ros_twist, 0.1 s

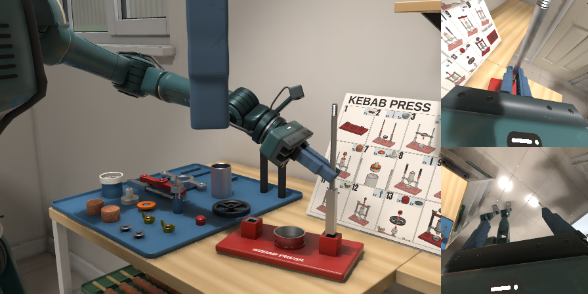R 378 -325 382, 0 0 -100, 0 -100 0, 110. L 591 176 169, 73 -45 -51, -53 -85 0, 9. Base. Camera 376 -652 425, 3 97 -24, 100 -3 -2

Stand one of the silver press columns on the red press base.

right_twist: {linear: {x: 0.000, y: 0.000, z: 0.000}, angular: {x: 0.00, y: 0.00, z: 0.00}}
right_gripper: {position: 0.110}
left_twist: {linear: {x: -0.001, y: 0.004, z: -0.022}, angular: {x: 0.00, y: 0.00, z: 0.00}}
left_gripper: {position: 0.000}
cmd_vel: {linear: {x: 0.000, y: 0.000}, angular: {z: 0.00}}
